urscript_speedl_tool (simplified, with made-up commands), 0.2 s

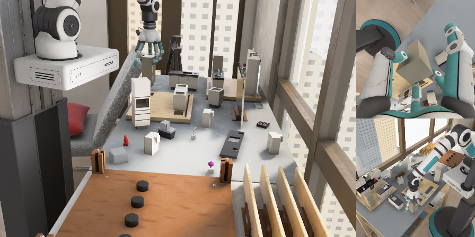R -123 381 1681, 0 100 0, 96 0 -27, 52, tips 0 -34 146, 91 -30 144, 20 27 146, -20 28 146, -96 -31 142. Base. Camera 518, 1 37 93, 100 -4 0

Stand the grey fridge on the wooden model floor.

speedl(in_tool([-0.006, 0.003, -0.006, 0.01, 0.01, -0.20]), a=5)
rq_move(195)
set_thumb([0.000, 0.000, 0.000])
set_index([-0.007, 0.003, 0.001])
set_middle([0.000, 0.000, 0.000])
set_ring([0.000, 0.000, 0.000])
set_little([0.013, 0.004, 0.004])
set_base([0.000, 0.000, 0.00])
